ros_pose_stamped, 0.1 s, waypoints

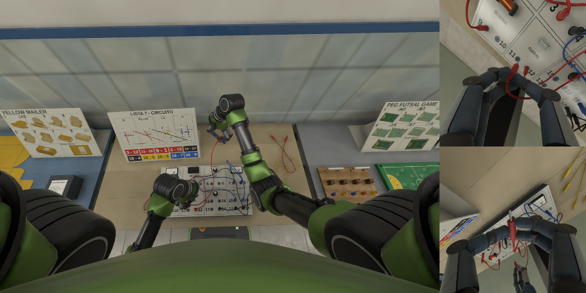R 510 -3 191, -25 -8 -97, -46 -86 19, 7, tips 0 -13 128, 12 11 130, -12 11 130. L 220 142 141, -24 17 -96, 58 -76 -28, 0, tips 0 8 144, 12 -11 146, -12 3 141. Base. Head 0 62. Camera 95 0 905, 47 0 -88, 0 -100 0
right_pose: {position: {x: 0.5100, y: -0.0026, z: 0.1912}, orientation: {x: 0.959, y: -0.250, z: -0.110, w: 0.072}}
right_gripper: {position: 0.0068}
right_thumb: {thumb_x: 0.0000, thumb_y: -0.0126, thumb_z: 0.1277}
right_index: {index_x: 0.0115, index_y: 0.0111, index_z: 0.1300}
right_middle: {middle_x: -0.0115, middle_y: 0.0114, middle_z: 0.1300}
left_pose: {position: {x: 0.2201, y: 0.1422, z: 0.1411}, orientation: {x: -0.935, y: -0.322, z: 0.085, w: 0.120}}
left_gripper: {position: 0.0000}
left_thumb: {thumb_x: 0.0000, thumb_y: 0.0077, thumb_z: 0.1439}
left_index: {index_x: 0.0115, index_y: -0.0114, index_z: 0.1458}
left_middle: {middle_x: -0.0115, middle_y: 0.0025, middle_z: 0.1414}
base: {forward: 0.0000, left: 0.0000, turn_left: 0.000}
head: {pan: 0.000, tilt: 1.082}

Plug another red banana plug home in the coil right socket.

right_pose: {position: {x: 0.4702, y: 0.0516, z: 0.2055}, orientation: {x: 0.946, y: -0.199, z: -0.194, w: 0.167}}
right_gripper: {position: 0.0000}
right_thumb: {thumb_x: 0.0000, thumb_y: -0.0095, thumb_z: 0.1264}
right_index: {index_x: 0.0115, index_y: 0.0081, index_z: 0.1288}
right_middle: {middle_x: -0.0115, middle_y: 0.0085, middle_z: 0.1287}
left_pose: {position: {x: 0.2088, y: 0.1443, z: 0.1124}, orientation: {x: -0.901, y: -0.384, z: 0.139, w: 0.145}}
left_thumb: {thumb_x: 0.0000, thumb_y: -0.0119, thumb_z: 0.1341}
left_index: {index_x: 0.0115, index_y: 0.0174, index_z: 0.1288}
left_middle: {middle_x: -0.0115, middle_y: 0.0115, middle_z: 0.1358}
base: {forward: 0.0000, left: -0.0007, turn_left: 0.000}
